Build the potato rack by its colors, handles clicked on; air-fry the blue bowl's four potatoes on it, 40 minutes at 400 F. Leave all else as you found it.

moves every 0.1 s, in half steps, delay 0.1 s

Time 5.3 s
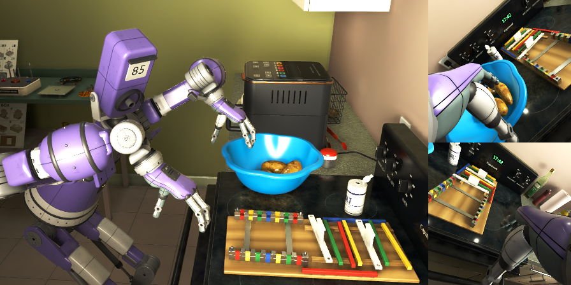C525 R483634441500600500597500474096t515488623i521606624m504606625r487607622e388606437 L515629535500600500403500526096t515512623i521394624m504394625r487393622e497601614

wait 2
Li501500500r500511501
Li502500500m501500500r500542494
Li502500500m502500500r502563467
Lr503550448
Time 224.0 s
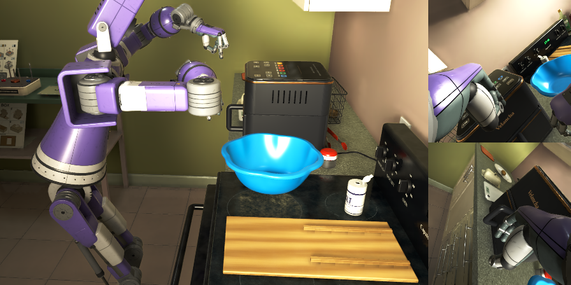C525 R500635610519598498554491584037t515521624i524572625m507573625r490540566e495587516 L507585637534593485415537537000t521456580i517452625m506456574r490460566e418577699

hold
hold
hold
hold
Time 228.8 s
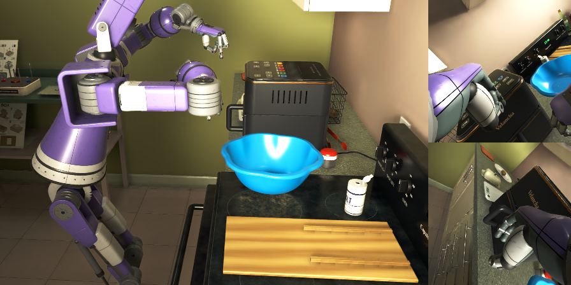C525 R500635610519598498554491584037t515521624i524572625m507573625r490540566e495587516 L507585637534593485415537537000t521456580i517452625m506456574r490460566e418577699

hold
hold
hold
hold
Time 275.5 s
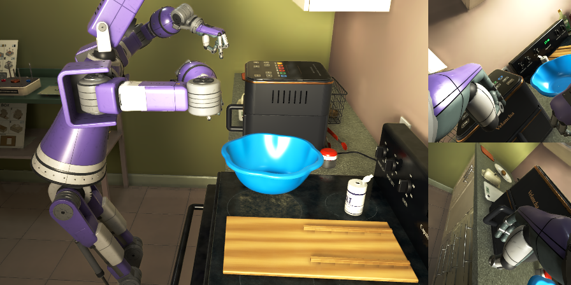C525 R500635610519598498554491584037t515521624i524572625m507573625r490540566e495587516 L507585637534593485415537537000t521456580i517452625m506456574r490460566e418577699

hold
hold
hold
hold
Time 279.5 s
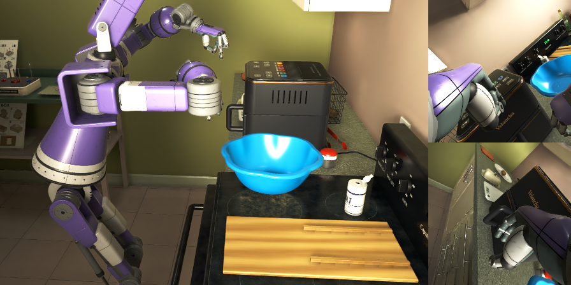C525 R500635610519598498554491584037t515521624i524572625m507573625r490540566e495587516 L507585637534593485415537537000t521456580i517452625m506456574r490460566e418577699

hold
hold
hold
hold
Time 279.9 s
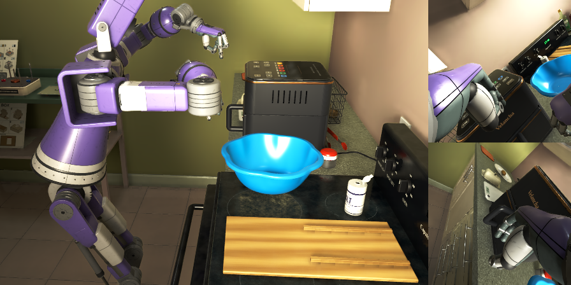C525 R500635610519598498554491584037t515521624i524572625m507573625r490540566e495587516 L507585637534593485415537537000t521456580i517452625m506456574r490460566e418577699

hold
hold
hold
hold
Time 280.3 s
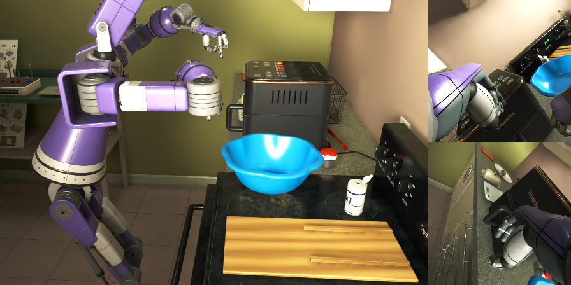C525 R500635610519598498554491584037t515521624i524572625m507573625r490540566e495587516 L507585637534593485415537537000t521456580i517452625m506456574r490460566e418577699

hold
hold
hold
hold
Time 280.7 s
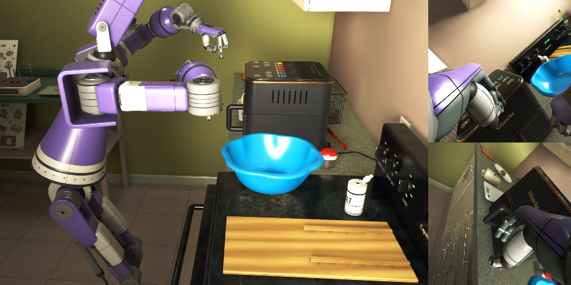C525 R500635610519598498554491584037t515521624i524572625m507573625r490540566e495587516 L507585637534593485415537537000t521456580i517452625m506456574r490460566e418577699

hold
hold
hold
hold
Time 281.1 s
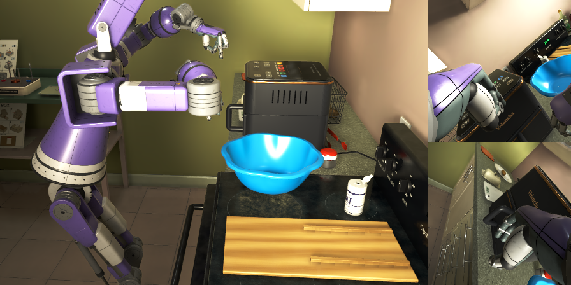C525 R500635610519598498554491584037t515521624i524572625m507573625r490540566e495587516 L507585637534593485415537537000t521456580i517452625m506456574r490460566e418577699

hold
hold
hold
hold
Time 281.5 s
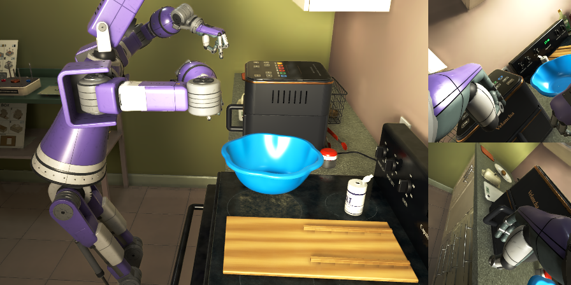C525 R500635610519598498554491584037t515521624i524572625m507573625r490540566e495587516 L507585637534593485415537537000t521456580i517452625m506456574r490460566e418577699

hold
hold
hold
hold
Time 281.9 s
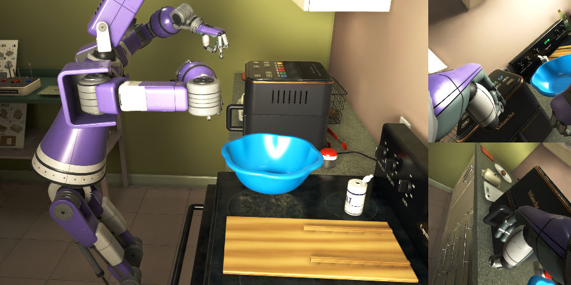C525 R500635610519598498554491584037t515521624i524572625m507573625r490540566e495587516 L507585637534593485415537537000t521456580i517452625m506456574r490460566e418577699

hold
hold
hold
hold
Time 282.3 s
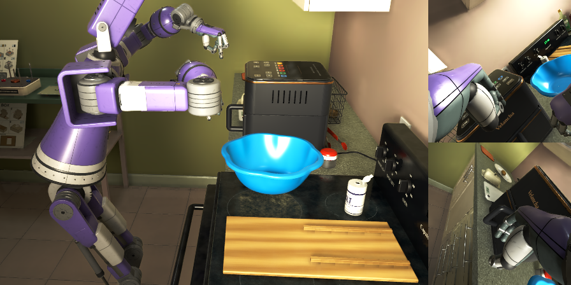C525 R500635610519598498554491584037t515521624i524572625m507573625r490540566e495587516 L507585637534593485415537537000t521456580i517452625m506456574r490460566e418577699

hold
hold
hold
hold
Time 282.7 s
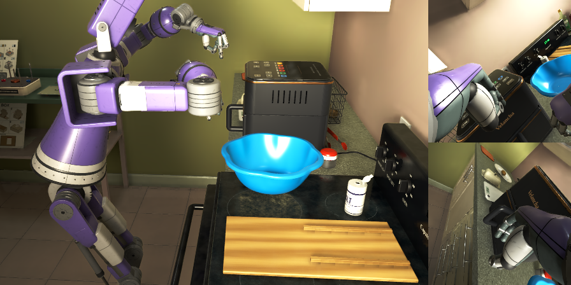C525 R500635610519598498554491584037t515521624i524572625m507573625r490540566e495587516 L507585637534593485415537537000t521456580i517452625m506456574r490460566e418577699

hold
hold
hold
hold
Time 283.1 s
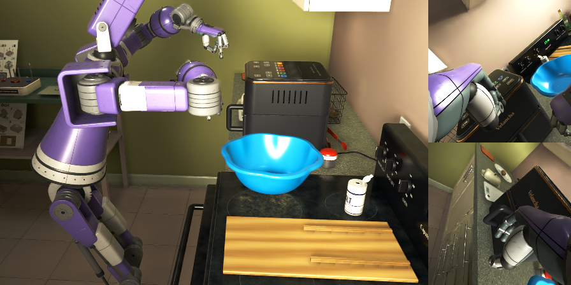C525 R500635610519598498554491584037t515521624i524572625m507573625r490540566e495587516 L507585637534593485415537537000t521456580i517452625m506456574r490460566e418577699

hold
hold
hold
hold
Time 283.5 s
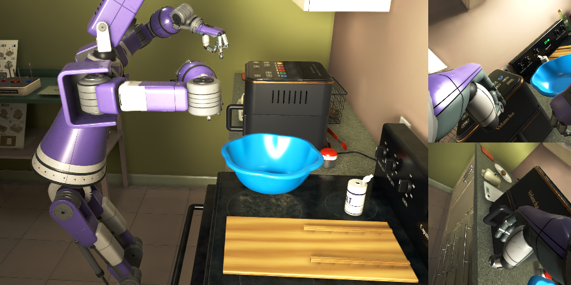C525 R500635610519598498554491584037t515521624i524572625m507573625r490540566e495587516 L507585637534593485415537537000t521456580i517452625m506456574r490460566e418577699

hold
hold
hold
hold
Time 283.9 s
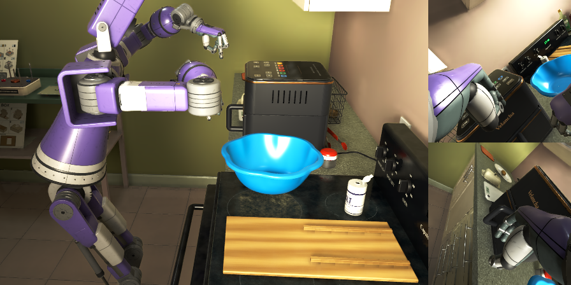C525 R500635610519598498554491584037t515521624i524572625m507573625r490540566e495587516 L507585637534593485415537537000t521456580i517452625m506456574r490460566e418577699

hold
hold
hold
hold
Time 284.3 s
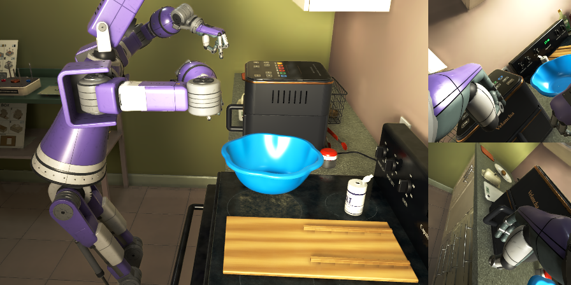C525 R500635610519598498554491584037t515521624i524572625m507573625r490540566e495587516 L507585637534593485415537537000t521456580i517452625m506456574r490460566e418577699

hold
hold
hold
hold
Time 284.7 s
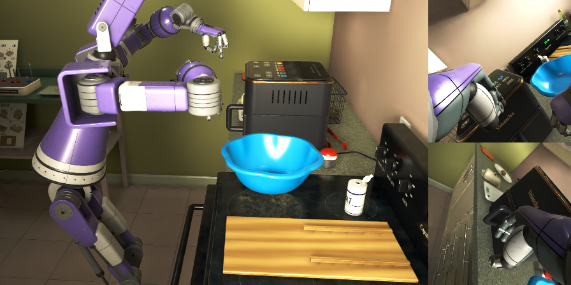C525 R500635610519598498554491584037t515521624i524572625m507573625r490540566e495587516 L507585637534593485415537537000t521456580i517452625m506456574r490460566e418577699

hold
hold
hold
hold
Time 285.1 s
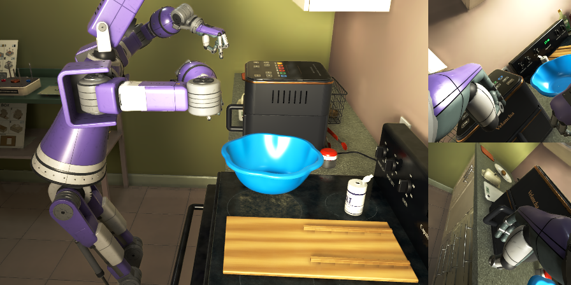C525 R500635610519598498554491584037t515521624i524572625m507573625r490540566e495587516 L507585637534593485415537537000t521456580i517452625m506456574r490460566e418577699

hold
hold
hold
hold
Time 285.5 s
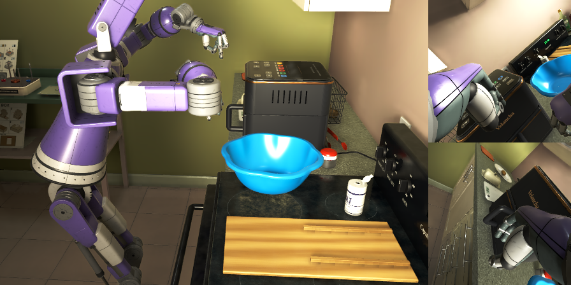C525 R500635610519598498554491584037t515521624i524572625m507573625r490540566e495587516 L507585637534593485415537537000t521456580i517452625m506456574r490460566e418577699

hold
hold
hold
hold
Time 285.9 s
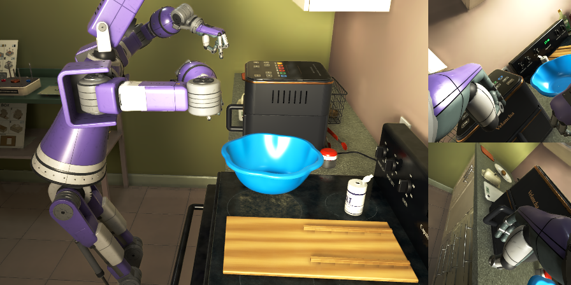C525 R500635610519598498554491584037t515521624i524572625m507573625r490540566e495587516 L507585637534593485415537537000t521456580i517452625m506456574r490460566e418577699

hold
hold
hold
hold
